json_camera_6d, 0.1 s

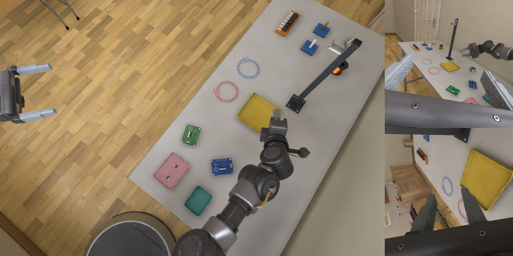R 278 -31 799, 24 -59 77, 2 79 61, 40. L -356 -96 583, 97 -21 15, 24 94 -25, 110. Camera 1713, 1 -31 -95
{"right": {"position": [0.278, -0.031, 0.799], "rotation": [0.970, 0.127, -0.206, 0.025, 0.794, 0.607], "gripper": 0.040}, "left": {"position": [-0.356, -0.096, 0.583], "rotation": [0.090, -0.278, -0.956, 0.238, 0.938, -0.251], "gripper": 0.110}}

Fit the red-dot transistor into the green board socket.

{"right": {"position": [0.251, -0.030, 0.805], "rotation": [0.923, -0.168, -0.347, 0.338, 0.786, 0.518], "gripper": 0.040}, "left": {"position": [-0.356, -0.096, 0.583], "rotation": [0.090, -0.278, -0.956, 0.239, 0.938, -0.251], "gripper": 0.110}}
